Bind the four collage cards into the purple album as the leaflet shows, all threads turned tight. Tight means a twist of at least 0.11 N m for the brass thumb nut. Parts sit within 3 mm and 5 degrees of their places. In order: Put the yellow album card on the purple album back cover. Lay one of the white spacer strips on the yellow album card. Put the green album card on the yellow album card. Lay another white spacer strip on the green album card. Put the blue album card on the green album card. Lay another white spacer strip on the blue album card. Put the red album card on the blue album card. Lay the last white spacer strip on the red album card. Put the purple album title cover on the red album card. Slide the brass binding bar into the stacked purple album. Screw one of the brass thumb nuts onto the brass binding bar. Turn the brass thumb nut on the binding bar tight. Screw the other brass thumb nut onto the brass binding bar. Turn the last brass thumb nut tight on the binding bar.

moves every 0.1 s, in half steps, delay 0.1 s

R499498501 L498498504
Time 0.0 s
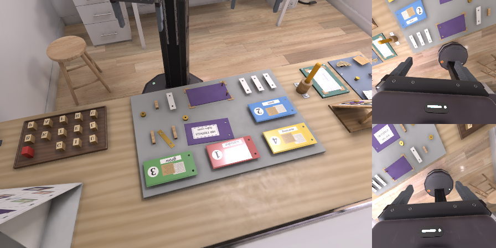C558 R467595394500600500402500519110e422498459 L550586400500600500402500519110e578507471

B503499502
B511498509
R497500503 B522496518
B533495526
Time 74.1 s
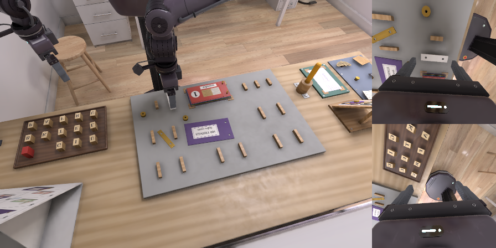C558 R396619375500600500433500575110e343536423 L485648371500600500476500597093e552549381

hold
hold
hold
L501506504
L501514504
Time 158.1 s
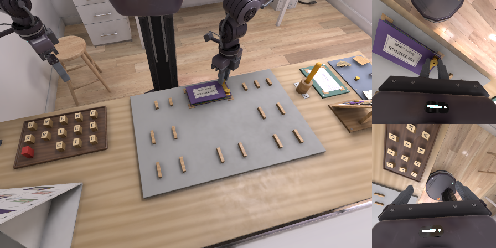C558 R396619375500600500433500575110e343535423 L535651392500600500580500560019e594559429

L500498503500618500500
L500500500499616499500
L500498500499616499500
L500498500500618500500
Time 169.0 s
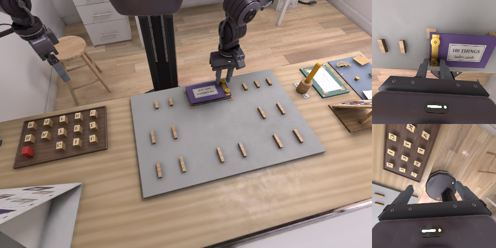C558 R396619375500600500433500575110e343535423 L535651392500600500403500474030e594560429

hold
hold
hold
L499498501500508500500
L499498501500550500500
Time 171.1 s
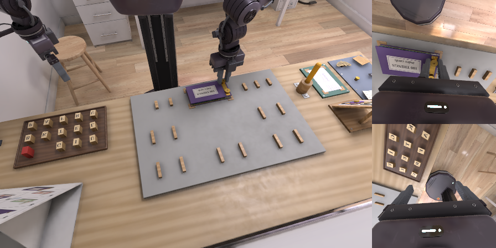C558 R396619375500600500433500575110e343535423 L535651392500600500598500521019e594558428

L500498503499616501500e499496501
L500498503500616500500
L499498501500618500500
L499498501500618500500
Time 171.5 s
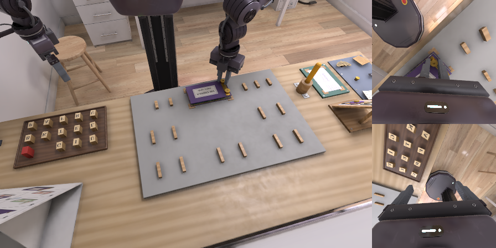C558 R396619375500600500433500575110e343535423 L535651392500600500571500429019e594558428

L501498501500616500500e499494496
L501498501500616500500
L499498501499616501500
L499498501499616501500
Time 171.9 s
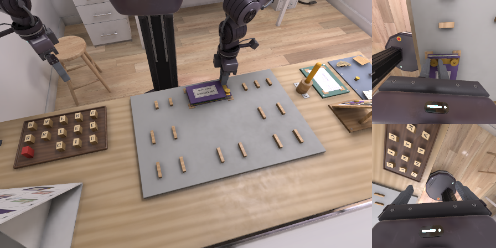C558 R396619375500600500433500575110e343535423 L535651392500600500490500401019e594557428

L500498503499610499511e497492494
L500498503499568499500
L499498501500524500500
hold
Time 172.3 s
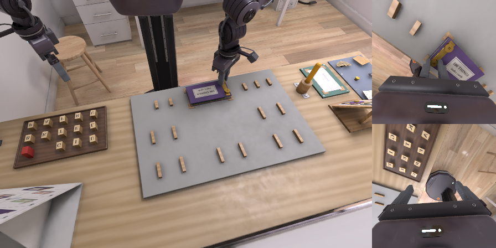C558 R396619375500600500433500575110e343535423 L535652392500600500434500425019e594556428

hold
hold
hold
hold
L501498501500452500500
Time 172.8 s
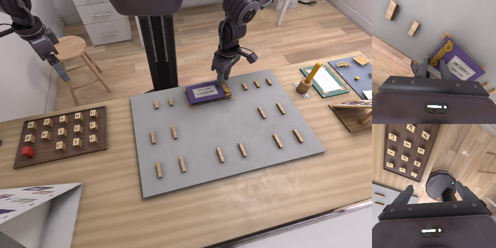C558 R396619375500600500433500575110e343535423 L535651392500600500433500426030e594556428

L500498503500404500500
L500500503500388500500
L500500503500388500500e499498496
L501498501500388500500
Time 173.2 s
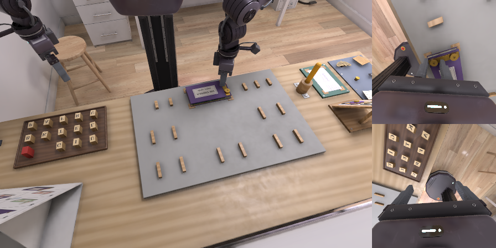C558 R396619375500600500433500575110e343535423 L535651392500600500504500400030e594557428

L500500503500386500500
L500500503500386500500
L500498500500388500500
L500498500500388500500e499498499
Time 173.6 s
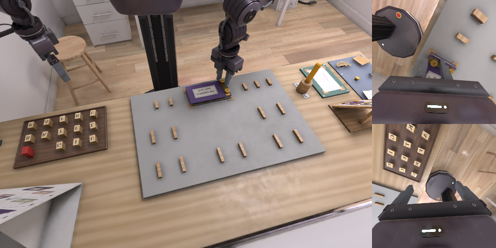C558 R396619375500600500433500575110e343535423 L535651392500600500571500430030e594558428

L500500503500388500500
L500498503499388499500
L500498503500386500500e497498494
L500500503500386500500
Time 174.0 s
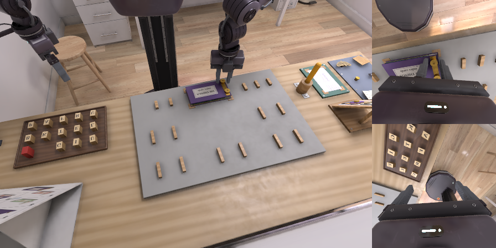C558 R396619375500600500433500575110e343535423 L535651392500600500598500519030e594558428

L500500500500388500500
L501500501500388500500
L500498503500386500500
L500498503500386500500e496496496
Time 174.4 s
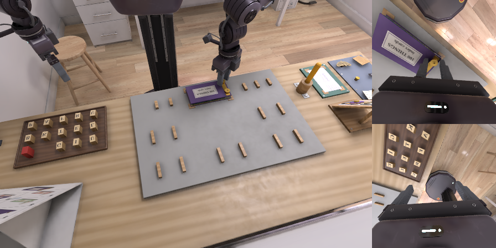C558 R396619375500600500433500575110e343535423 L535651392500600500550500586030e594559429

L499498501500388500500
L499498501500388500500
L500500503500386500500
L501500501500386500500
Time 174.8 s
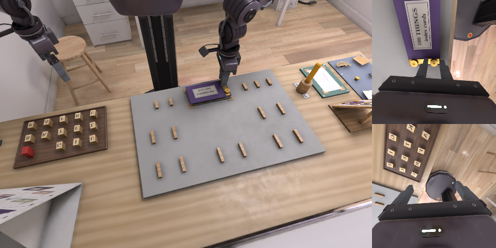C558 R396619375500600500433500575110e343535423 L535651392500600500468500595030e594559429

L501498501500388500500e499496499
L499498501500388500500
L499498501500388500500
L500500503500386500500
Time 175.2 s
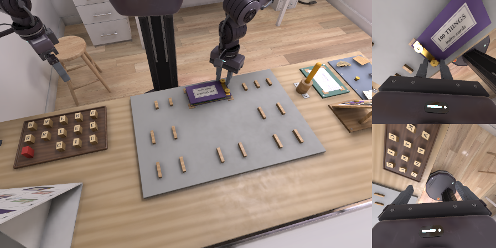C558 R396619375500600500433500575110e343536423 L535651392500600500412500547030e594559429

L500500503500394500485
L500500503500434500500e497498494
hold
L500498500
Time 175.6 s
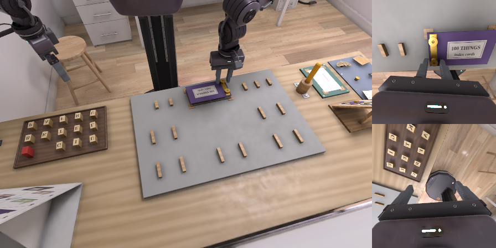C558 R396619375500600500433500575110e343535423 L535652392500600500401500488030e594560428

hold
hold
L499498501500508500500
L499498501500548500495
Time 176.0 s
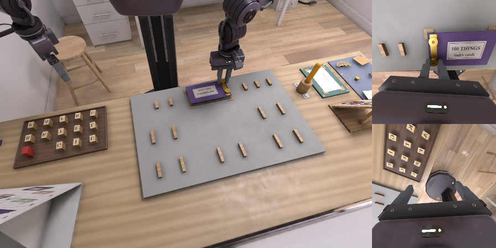C558 R396619375500600500433500575110e343535423 L535652392500600500401500489019e594560428

L500498503500590500500
L501498501499610501500e497494500
L499498501500614500500
L499498501500616500500
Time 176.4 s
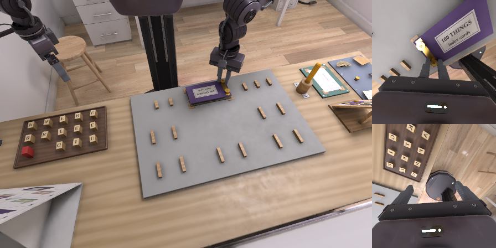C558 R396619375500600500433500575110e343535423 L535651392500600500415500553019e594559429

L499498501500616500500
L500498500499616501500
L500498500499614501500e499496499
L500498503499614499500
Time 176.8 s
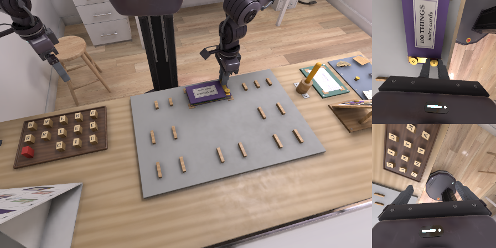C558 R396619375500600500433500575110e343535423 L535652392500600500486500599019e594559429

L500498503499616499500
L500498503500616500500
L500498503500616500500e499494499
L500498503500616500500
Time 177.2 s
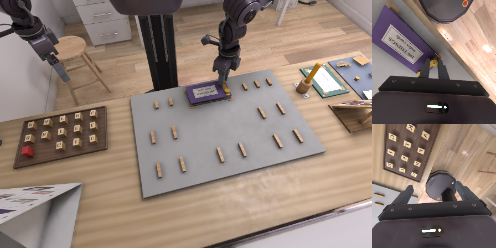C558 R396619375500600501433500575110e343535423 L535652392500600500567500574019e594559428

L500498503500614500500
L500498503500614500500
L500498503500616500500e497492494
L499498501500618500500
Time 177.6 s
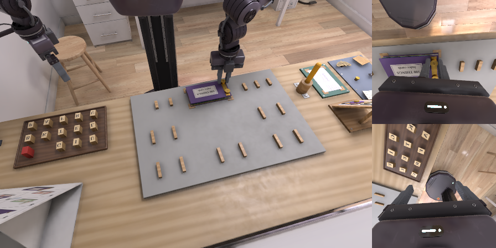C558 R396619375500600500433500575110e343536423 L535651392500600500600500498020e594558428

L499498501500618500500
L499498501500616500500
L499498501499614501500
L500498503499616501500e499494501
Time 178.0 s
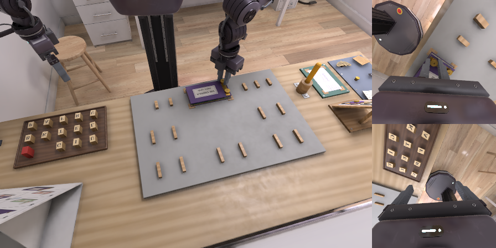C558 R396619375500600501433500575110e343535423 L535651392500600500554500416020e594558428

L500500503500608500500
L499498501500568500494
L500498503500526500500
hold
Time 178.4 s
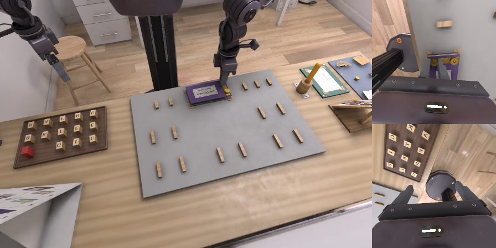C558 R396619375500600500433500575110e343536423 L535651391500600500505500400019e594557428

hold
hold
hold
L500498503500500500512
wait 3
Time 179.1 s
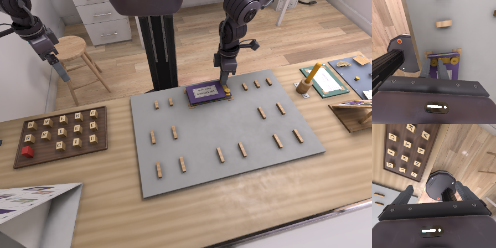C558 R396619375500600500433500575110e343536423 L535651392500600500505500400018e594557428

hold
hold
L499492501
L499480501
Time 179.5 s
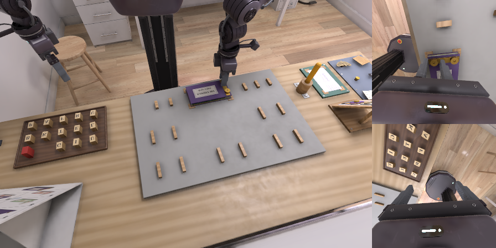C558 R396619375500600500433500575110e343536423 L535651392500600500504500400030e594557428

L500454503500500500540
L501420501
L501410501e498474513
L500422503e497460508
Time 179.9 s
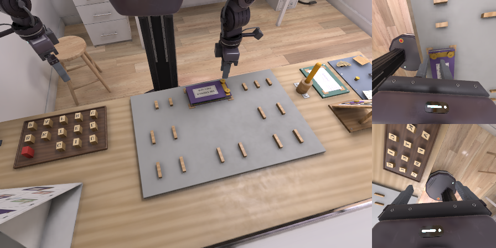C558 R396619375500600500433500575110e343536423 L535636392500600500504500400035e595554432

L499434501e491446505
L501442501e490444509
L501452501e492460510
L500466503e494474505
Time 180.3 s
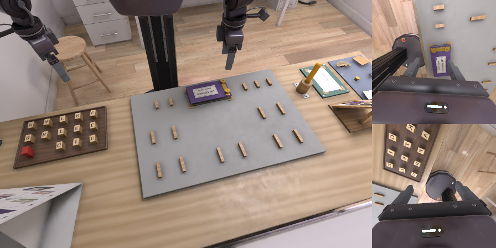C558 R396619375500600501433500575110e343535423 L535624392500600500504500400070e593544435

L500482503
hold
hold
hold
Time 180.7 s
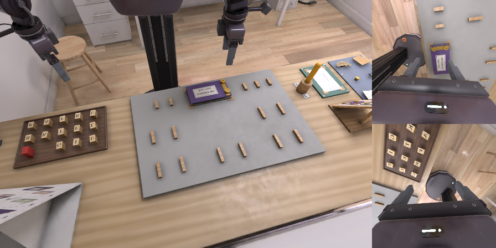C558 R396619375500600500433500575110e343535423 L535621392500600500504500400070e593543436

hold
hold
hold
hold
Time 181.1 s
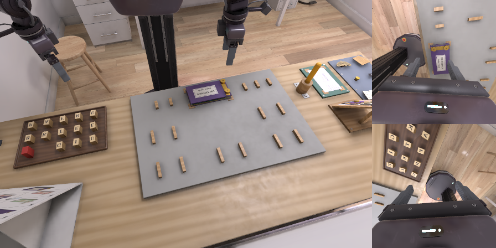C558 R396619375500600500433500575110e343535423 L535621392500600500504500400070e593543436

hold
hold
hold
hold
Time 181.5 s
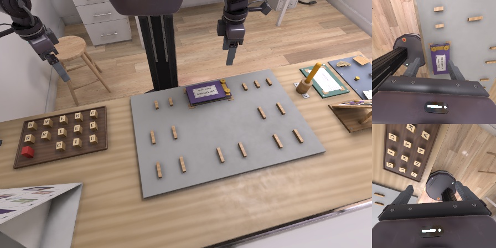C558 R396619375500600500433500575110e343535423 L535621392500600500504500400070e593543436

done
